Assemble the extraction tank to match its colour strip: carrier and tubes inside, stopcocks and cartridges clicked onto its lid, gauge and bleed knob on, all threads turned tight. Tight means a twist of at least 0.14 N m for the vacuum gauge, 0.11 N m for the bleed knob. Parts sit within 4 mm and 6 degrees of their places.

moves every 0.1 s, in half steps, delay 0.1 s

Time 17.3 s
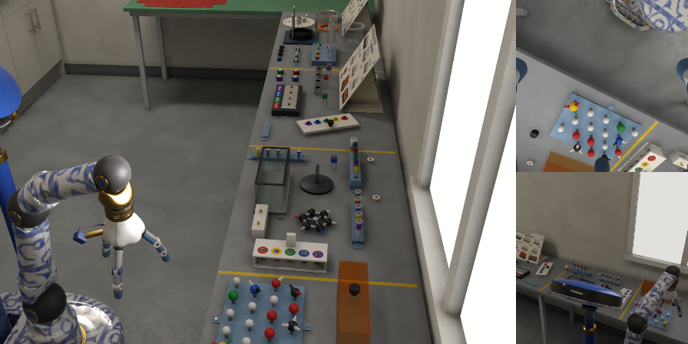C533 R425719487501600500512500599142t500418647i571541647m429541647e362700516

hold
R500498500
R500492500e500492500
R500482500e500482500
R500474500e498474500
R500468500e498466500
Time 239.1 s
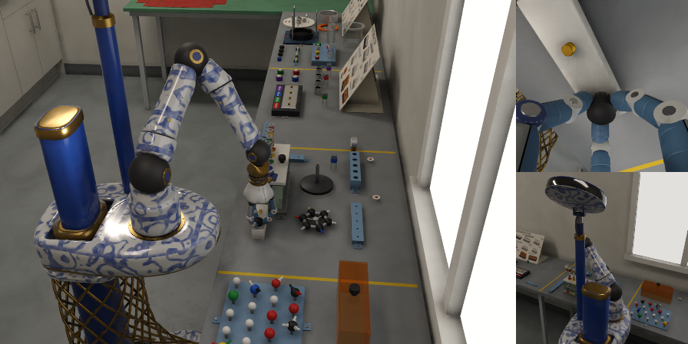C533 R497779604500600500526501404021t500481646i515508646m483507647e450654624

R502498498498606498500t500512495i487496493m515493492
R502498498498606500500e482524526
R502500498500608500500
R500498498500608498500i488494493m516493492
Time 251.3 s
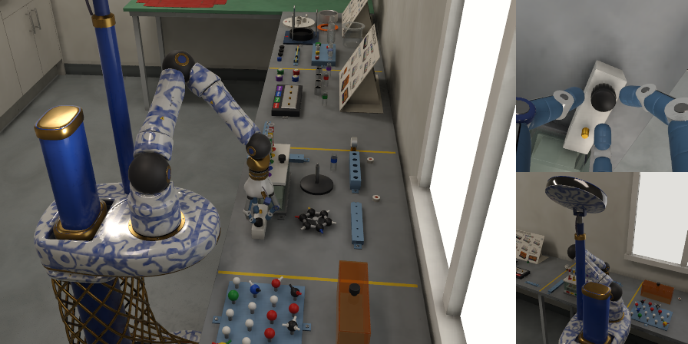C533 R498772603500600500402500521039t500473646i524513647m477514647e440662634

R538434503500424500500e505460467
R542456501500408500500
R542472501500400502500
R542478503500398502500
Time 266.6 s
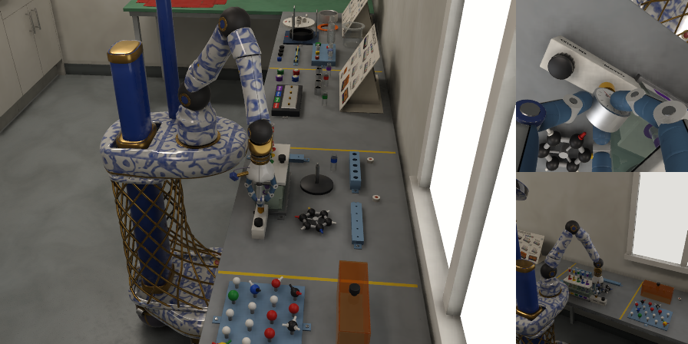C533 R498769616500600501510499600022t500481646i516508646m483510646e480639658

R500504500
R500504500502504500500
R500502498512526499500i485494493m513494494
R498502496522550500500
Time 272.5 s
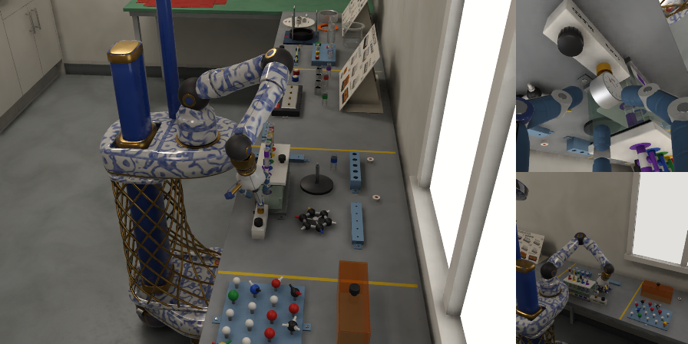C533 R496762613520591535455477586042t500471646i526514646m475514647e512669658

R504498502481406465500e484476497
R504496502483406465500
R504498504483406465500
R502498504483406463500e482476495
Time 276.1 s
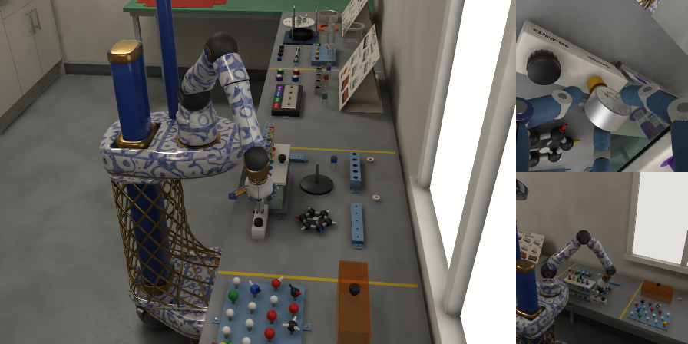C533 R498771616505591540504459591042t500471646i526514646m475514647e471650634

hold
Rt500502500i498500500m503499500
Rt500504500i496498500m504497500
Rt500504500m504497500
Rt500504500i497498500m504497500
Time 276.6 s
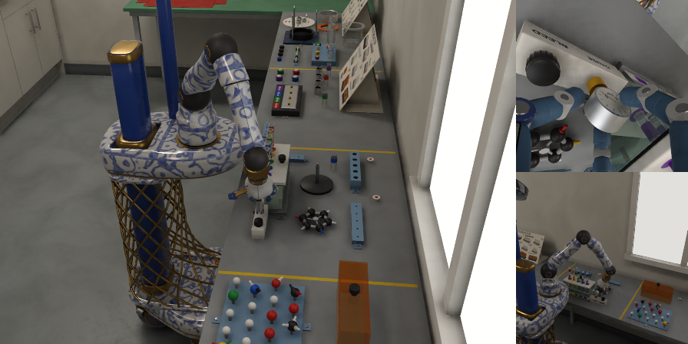C533 R498771616505591540504459591037t500474646i523513646m478513647e471649634

Rt500504500i497498500m505498500
Rt500504500i497498500m505498500
Rt500504500i497498500m505498500
Rt500504500i496498500m505497500
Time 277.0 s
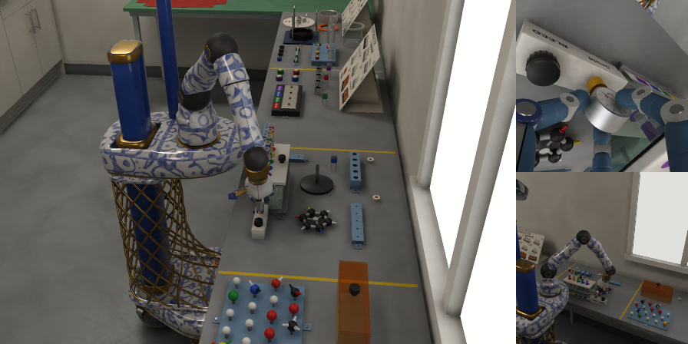C533 R498771616505591540504460591026t500479647i519511646m483510647e471649634

Rt500499500m500500499
Rt500503499i497499499m504497498
Rt500507497i493496496m510494495
Rt500509497i491495496m511494495
R500498500500506502500
R498498502501540516500t500507497
R496498502505576532500
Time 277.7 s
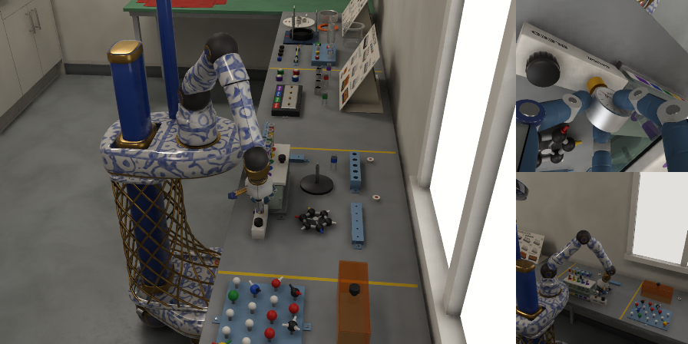C533 R498771616505591540510460591023t500480647i518510646m485509647e472649634

R494498502505592538500t500508496i490496495m510495495
R494498504505594540500t500509496i488496494m510495495
R496498504507594540500t500510495i485496493m510494495
R497498506507594540500t500509496i486498494m508494496
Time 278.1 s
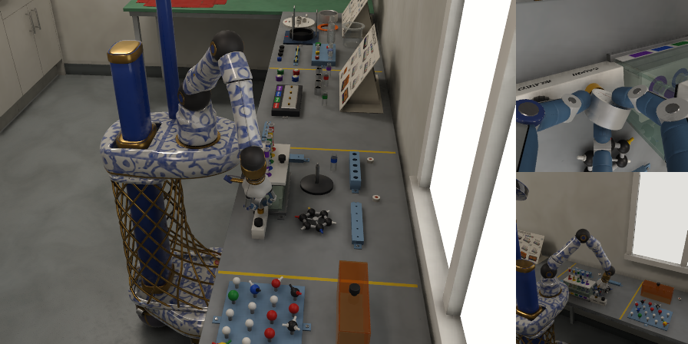C533 R497771616507591540575469558022t500480646i520507647m486508645e475649637

R498496506507594540500t500510496i484498493m509494496
R500496506509594539500t500511495i483499492m510493495
R502496506509594539500i482500492e532504519
R504496506511594539500i481501492
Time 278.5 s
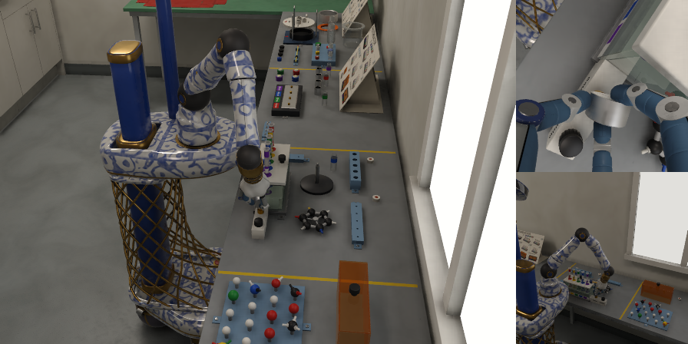C533 R496771617510592539598497482023t500481646i521506647m485508646e482649641

R506496505511594539500
R506498503511594539500
R506498502511594537500t500510496i482502493m514495495
R508498499513594537500
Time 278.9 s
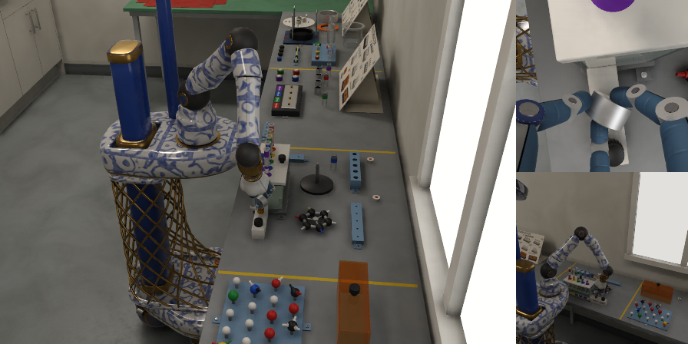C533 R497770619512592538559525423022t500481646i519506645m483507646e487650645

R506500498513594537500t500509496m516495493e531516515
R506500496511594537500
R505500494511594537500
R503500494513594537500
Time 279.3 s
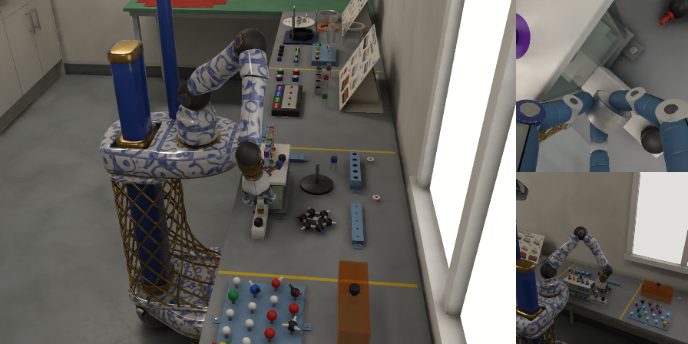C533 R498770619513591538495539408020t500482646i516507644m483506647e492652648

R503500492513594537500i487502496m517495492
R501502492513594537500
R501502492513594537500
R499502492513594537500t500507497i489504497m517495491e529522514
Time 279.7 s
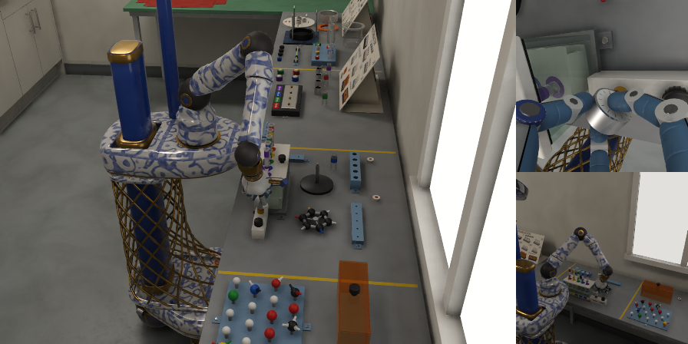C533 R499770618516591538427537442019t500482645i515506643m482507648e497655651

R498502494515594537500
R498504494517594539500
R496506494517592537500
R496506496517594537500t500504498i488504497m520495490
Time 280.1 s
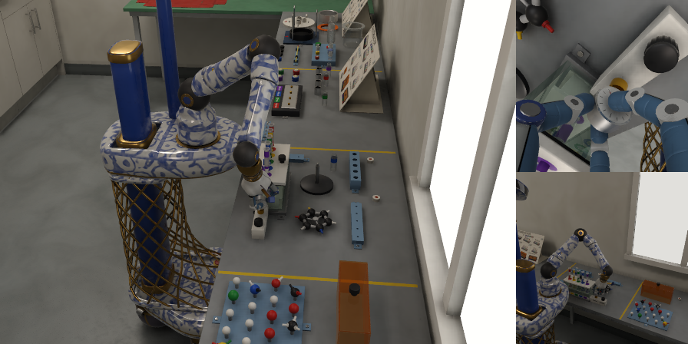C533 R500770617518591536402516510020t500484644i516506643m480508648e502659653

R494506497519596537500e525530506
R492506499521596536500
R492506501521594536500
R492504501521594536500t500502500m521493489
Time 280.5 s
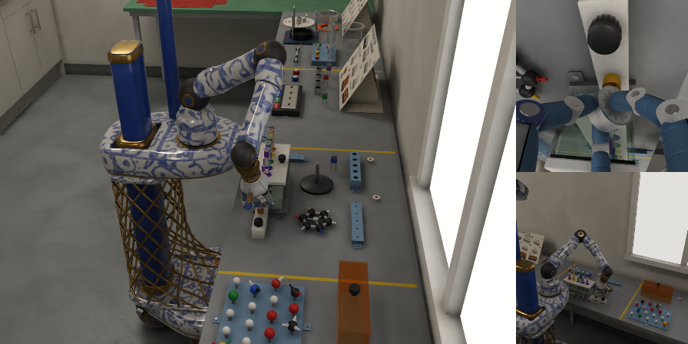C533 R499771616521592534434487574020t500485643i516507644m481509648e507663655

R492504503523594536500
R494504504521586532500e518526505
R496504504514554519500
R498504506507518507500t500501501i486501495m519492489
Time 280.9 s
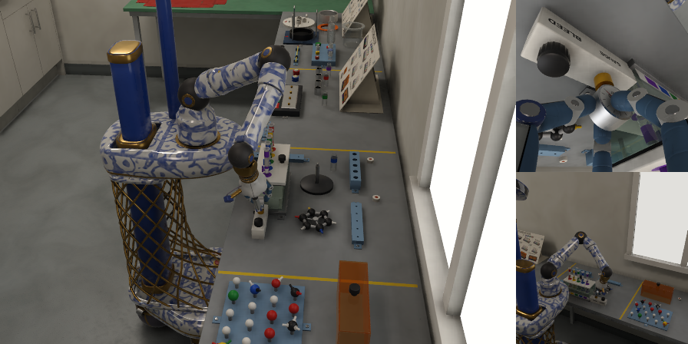C533 R498771615522592534499466594020t500485643i517509645m483510647e511668657

hold
R500504506502500500500
hold
Ri490498496m514494493
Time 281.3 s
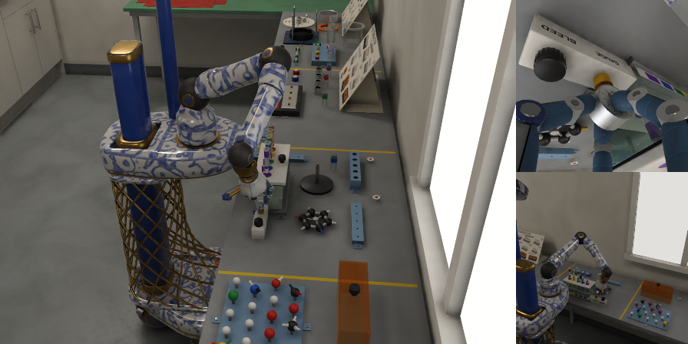C533 R498771615522592534502465594020t500485644i517509645m484510647e511669657

Rt500501500i496500499m505498498
Rt500499500i500501500m499500500
Ri501501500m499501500
Rt500498500i501502500m499501500
Rt500497501i502502500m499501500
Rt500493501i505504500m494504499
Rt500489502i507505500m493504499
Rt500489502i505504501m495503500
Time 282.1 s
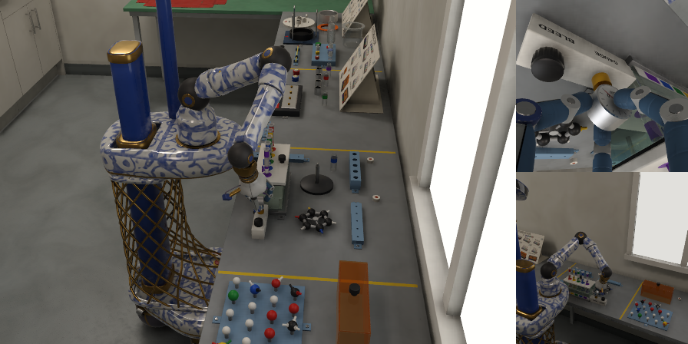C533 R498771616522591534502465594028t500480644i520511645m480512647e511669657

Rt500494502i502502501
R498498498t500499501m499500500
R496484494
R493468489
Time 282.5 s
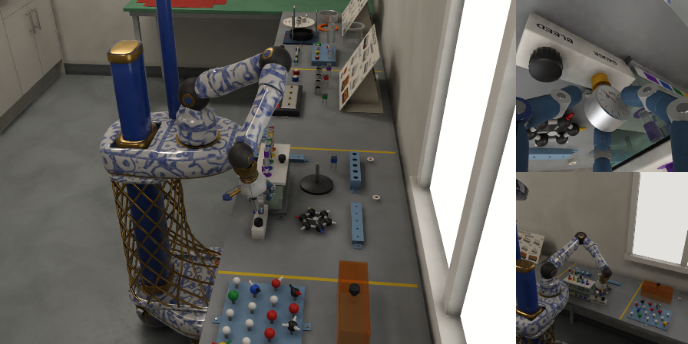C533 R498771616522591535501464593042t500470647i525514646m475515647e511669656

R491462485
R491462485498492498500
R497476490491456485500
R504492498484420471500e483482493
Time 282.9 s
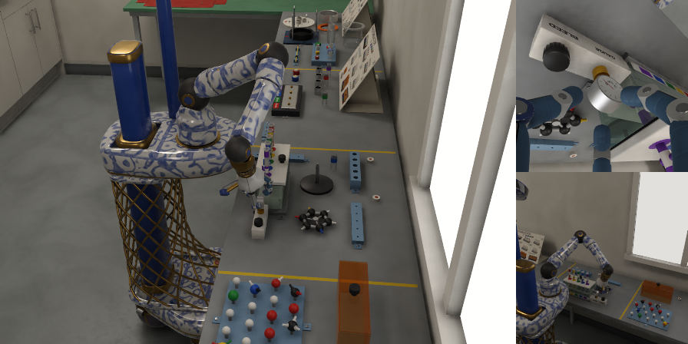C533 R496764613521592534499465594042t500471647i525514646m475515647e508665657

R506498502481404465500e483482493
R504498502481402463500
R504498502481400463500
R504498504481400463500
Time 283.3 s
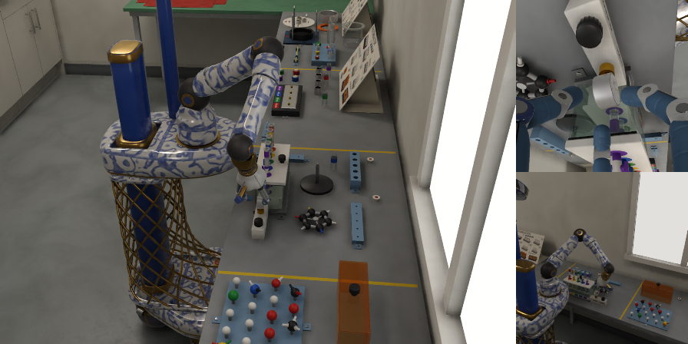C533 R497763613520591536433486573042t500471647i525514646m475515647e504660655

R504498504483402463500e477480494
R502498504483400461500
R500498504483400461500
R500496504485400461500
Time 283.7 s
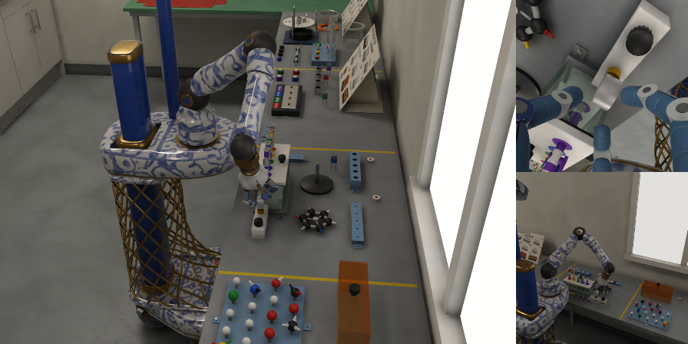C533 R498762614518591537402520496042t500471647i525514646m475515647e497653653

R498498504485400463500e477484490
R498500502485400461500
R498498502485400461500
R496498500485400461500
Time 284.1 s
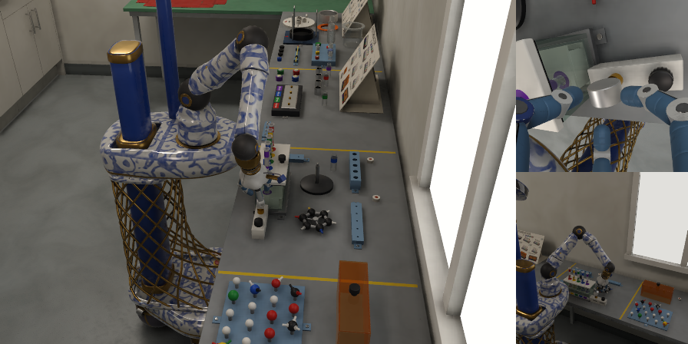C533 R497762614515591538434538435042t500471647i525514646m475515647e492651651

R496500502487402461500
R498500500489400461500e479492486
R498500498489402461500
R498502498489402459500
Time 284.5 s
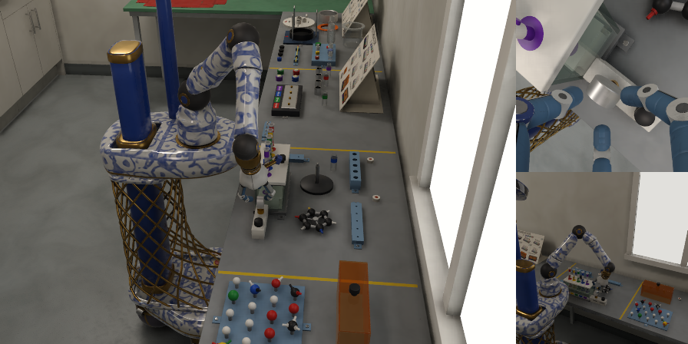C533 R497762615513591538510537408042t500471647i525514646m475515647e486647648

R498500498489400459500
R498500496489400461500
R498502496491400461500
R500502496491400459500
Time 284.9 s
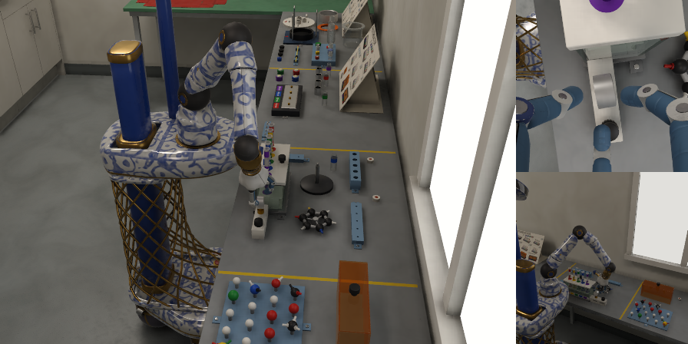C533 R496762614511591539585512449042t500471647i525514646m475515647e479646644

R502500496491400459500e483500487
R502500496491402459500
R504502496493402460500
R504502496493400460500
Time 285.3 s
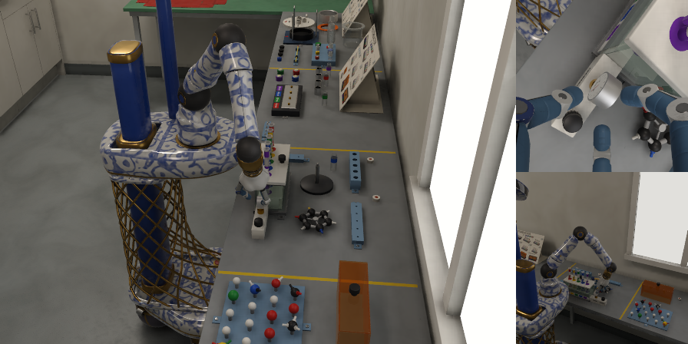C533 R496763613509591540598485513042t500471647i525514646m475515647e476646641

R504500498493400458500
R504500498495402458500
R504500498495402458500
R506502500495408460500
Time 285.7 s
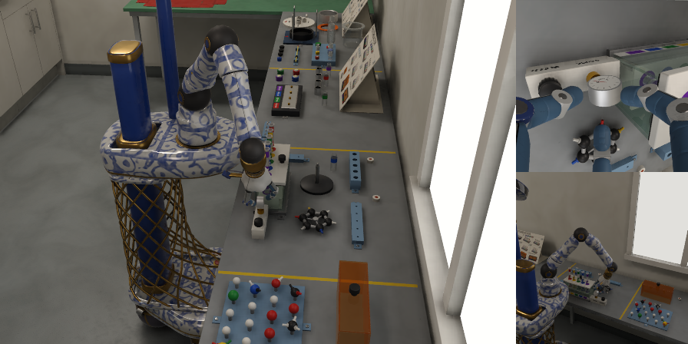C533 R497763612506591540544461581042t500471647i525514646m475515647e470646637

R505516508498442476500
R503530514499480492500
R501532514e514510495
R501528514
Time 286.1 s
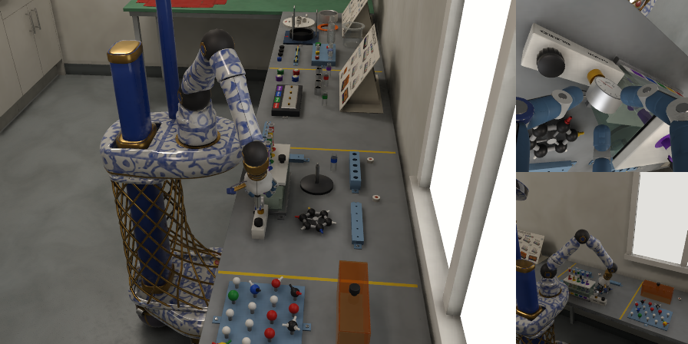C533 R498767614505591541506459591042t500471647i525514646m475515647e470648634

R501520510
R500514506
hold
R500502502
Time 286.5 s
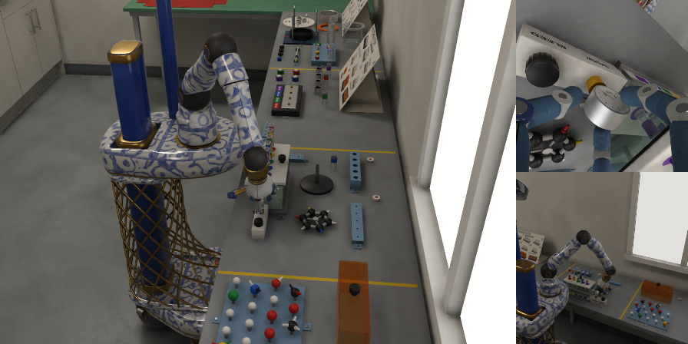C533 R498771616505591540507459591042t500471647i525514646m475515647e471649633

hold
hold
Rt500503500i498499500m502499500
Rt500505500i496498500m504498500
Rt500505500i496498500
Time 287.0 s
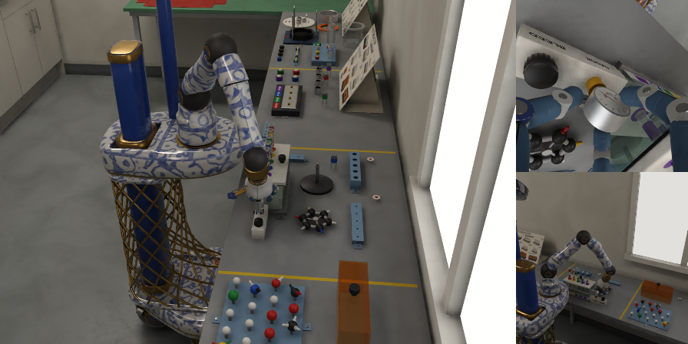C533 R498772616505591540507459591041t500472647i524514646m475514646e471649633

Rt500505500i496498500m504498500
Rt500505500i496498500m504497500
Rt500505500i496498500m504497500
Rt500499500i496498500m504497500
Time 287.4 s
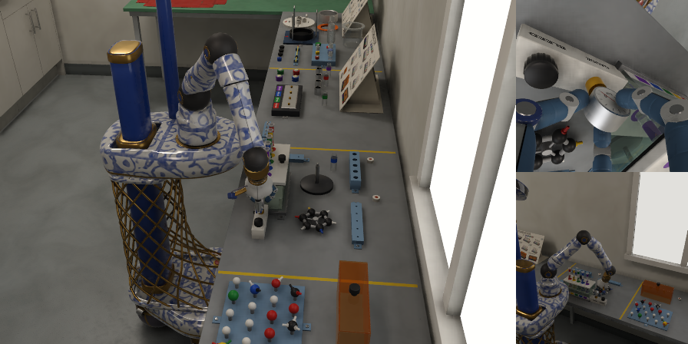C533 R498772616505591540507459591030t500478647i520512646m480512647e471649633

Rt500499500i500499500m504498500
Rm505498500
Rt500506498i494497498m505498498
Rt500512495i487493494m510494494
Rt500514494i483491491m514492491
R500498500500508504500
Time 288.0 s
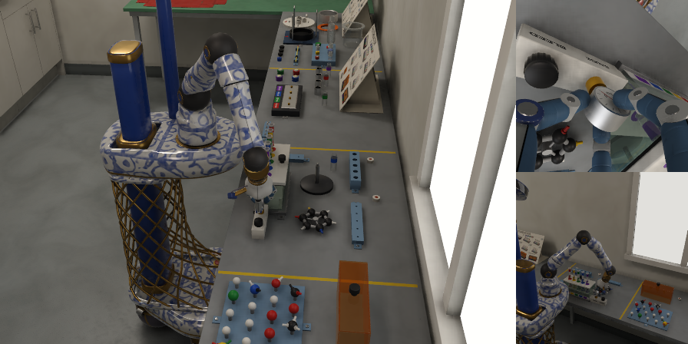C533 R498772616505591540507459591024t500479646i518510647m484509647e471649633

R498498500501540518500
R496498502505576532500
R496498502505592538500i484493492m513493493
R496498502505594540500
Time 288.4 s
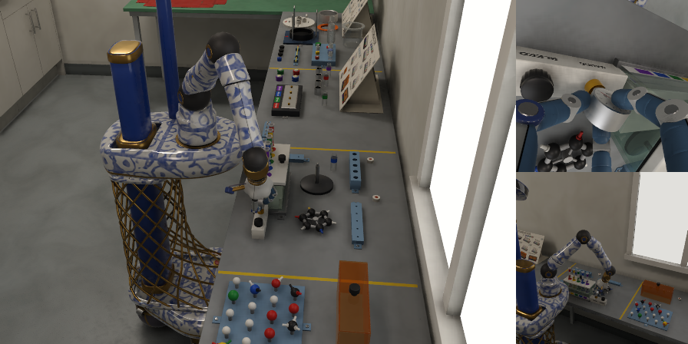C533 R498772616506591540539461583022t500480646i518508646m485508645e473649635

R496496504505594540500i482494491m511493495
R497496506507594540500i480495491m510493496
R498496506509594539500t500514494i477495489m512492494
R500496506509592539500t500516493i475495487m514491492e530504520
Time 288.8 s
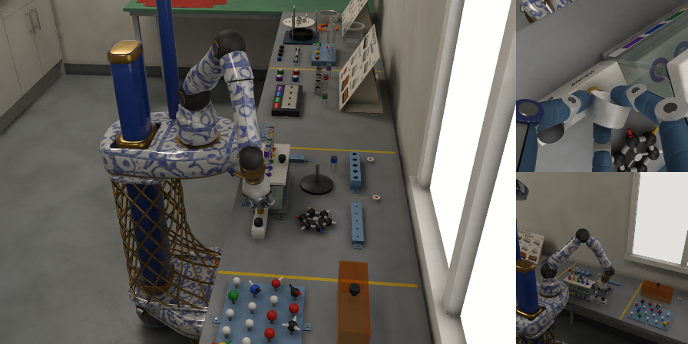C533 R497772616509592539592478531022t500480646i520506647m486508645e477649638

R502494506509592539500t500517492i472495485m517490490
R504494506509594539500
R506496503511596539500i472497485
R506496502513596537500m519490489
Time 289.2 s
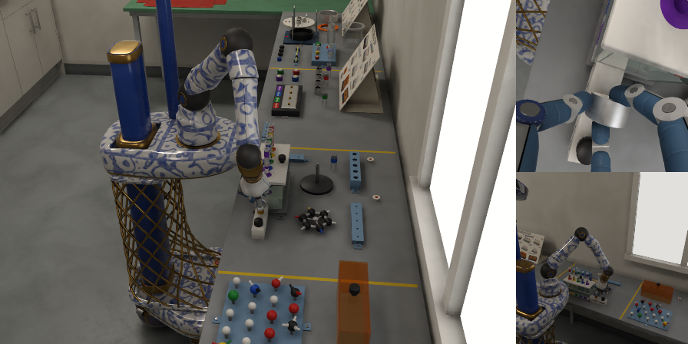C533 R496771618510592538592506461022t500481646i520505647m484508645e483649643

R506498502513594537500
R508498499513594537500i473499486e531512515
R508498497513594537500e533514515
R505498494513594537500i476499488m522491488
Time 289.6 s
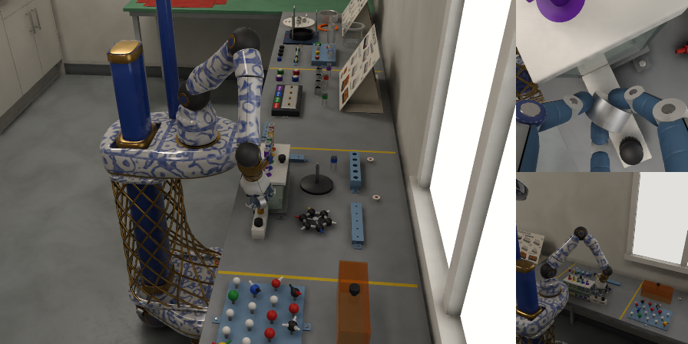C533 R497771619512592538538531413020t500482646i516506645m482507646e489650646

R501500492513594537500
R501500492513594537500m524492487
R499500492513594537500
R499500492513594539500
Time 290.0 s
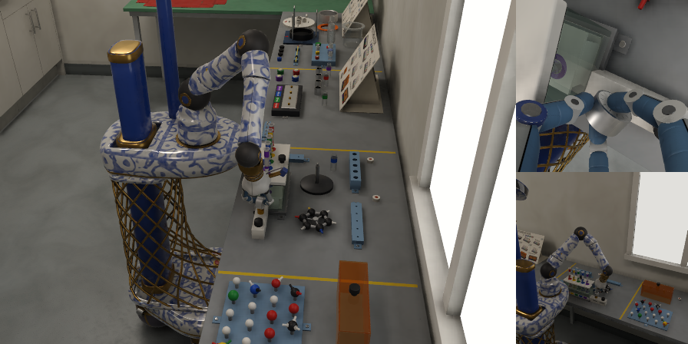C533 R499771619515591538455541421018t500483645i514506644m482506646e496654650

R497502492513596539500t500512494i479499491m526492486e529522514
R497502492515594537500e529524512
R496504494517594537500
R496506494517594539500t500510495i478501490m526492485
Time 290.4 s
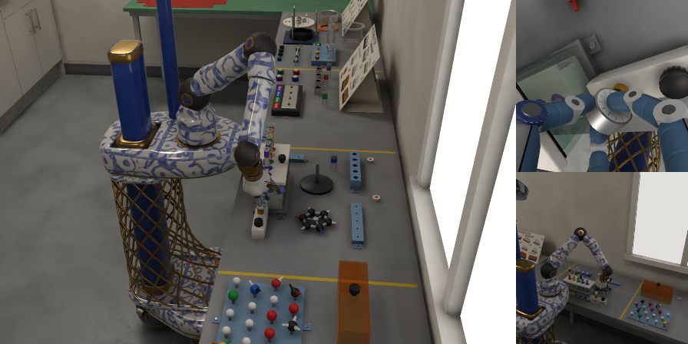C533 R500770618518591536410530469019t500484645i514506644m481507648e500657652

R494504497519594539500
R492506499519594539500
R492506499521592536500t500506498i476501490m528492484e525530506
R492506501521594536500
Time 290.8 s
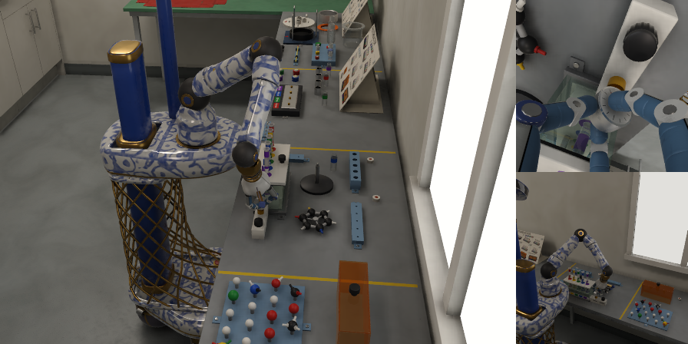C533 R500771616519592535409504541018t500487642i515507645m480508648e504660654

R490506503523594536500t500503500i474500488m528491483
R490508505523594536500
R493508507523594534500t500500502i474498486m528491482
R493508509523590532500e520528502
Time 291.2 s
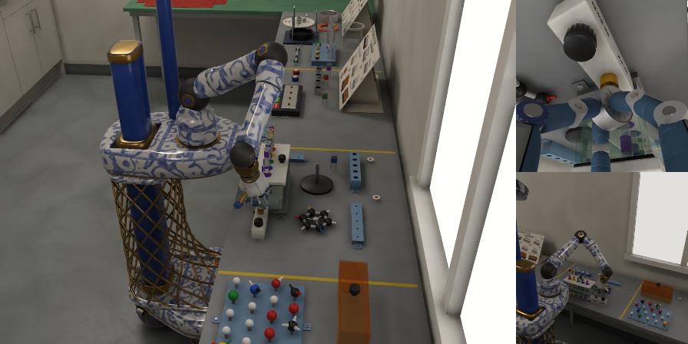C533 R498771615521592533461476589016t500490641i515508646m481510648e508665656

R495508510518568525500t500499502i475500487
R497506510513542517500
R497506510511532511500
R497506510511530509500i472503486m524486483
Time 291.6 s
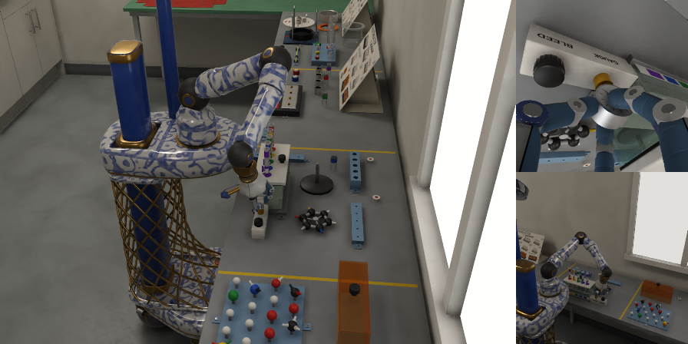C533 R498771615521592533515464592017t500488642i517505646m485513646e511669657

R497506510511530511500e510520501
R497506510511530511500e548586522
R499504510507520507500i472504487m522483484e554602528
R501504510504508502500t500509496i478494488m518483487e525554512
